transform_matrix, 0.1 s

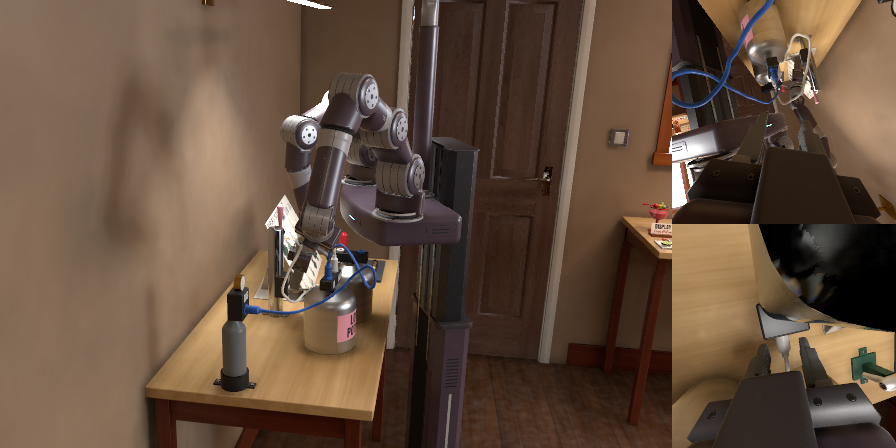R 268 -175 123, 16 -31 -94, -34 -91 24, 42. L 281 263 399, -18 -86 -48, 83 -39 40, 46. Base. Camera 548 1718 865, -20 -94 -28, -98 20 3
right matrix: 0.928 -0.336 0.164 0.268 -0.275 -0.910 -0.309 -0.175 0.253 0.242 -0.937 0.123; gripper: 0.042
left matrix: 0.531 0.829 -0.176 0.281 0.327 -0.392 -0.860 0.263 -0.782 0.399 -0.480 0.399; gripper: 0.046
base: 0.000 0.000 0.000

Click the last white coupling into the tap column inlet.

right matrix: 0.916 -0.384 0.120 0.253 -0.327 -0.884 -0.335 -0.177 0.234 0.268 -0.934 0.154
left matrix: 0.532 0.829 -0.175 0.277 0.326 -0.391 -0.861 0.266 -0.781 0.401 -0.478 0.398
